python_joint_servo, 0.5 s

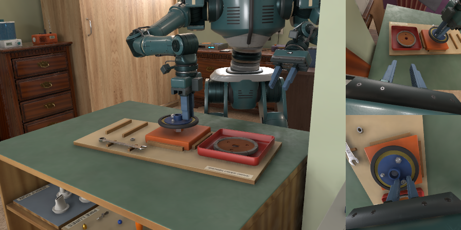R joints 62 37 -65 83 -112 94 154, 525 -223 89, 0 1 -100, -92 40 0, 18. L joints 48 43 -63 128 37 -67 -143, 445 57 158, 55 -45 -70, -64 -77 -1, 36. Torso joints 400. Base. Camera 1516 -156 396, -95 -11 -30, -10 99 -4
right.servo_j([1.090, 0.651, -1.134, 1.443, -1.954, 1.636, 2.680])
right.gripper.move(0.018)
left.servo_j([0.830, 0.753, -1.102, 2.231, 0.642, -1.161, -2.498])
left.gripper.move(0.036)
torso.move(0.400)
base.move(0.000, 0.000, 0.000)

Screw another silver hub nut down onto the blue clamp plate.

right.servo_j([1.134, 0.658, -1.163, 1.450, -1.918, 1.650, 2.321])
